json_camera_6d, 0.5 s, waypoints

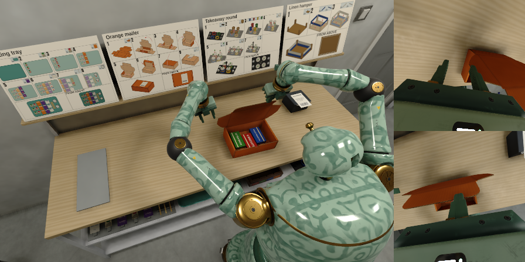R 340 -147 1008, -7 37 93, 96 -22 16, 0. L 57 -66 1085, 26 54 80, 93 -36 -6, 50. Base. Camera 1007, -1 -61 -79
{"right": {"position": [0.340, -0.147, 1.008], "rotation": [-0.258, -0.903, 0.343, 0.964, -0.215, 0.158], "gripper": 0.000}, "left": {"position": [0.057, -0.066, 1.085], "rotation": [-0.255, -0.763, 0.593, 0.932, -0.358, -0.060], "gripper": 0.050}, "base": [0.000, 0.000, 0.000]}

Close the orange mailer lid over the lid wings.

{"right": {"position": [0.347, -0.087, 1.051], "rotation": [-0.251, -0.935, 0.252, 0.964, -0.217, 0.156], "gripper": 0.000}, "left": {"position": [0.056, -0.067, 1.087], "rotation": [-0.256, -0.762, 0.595, 0.932, -0.359, -0.059], "gripper": 0.050}, "base": [0.000, 0.000, 0.000]}
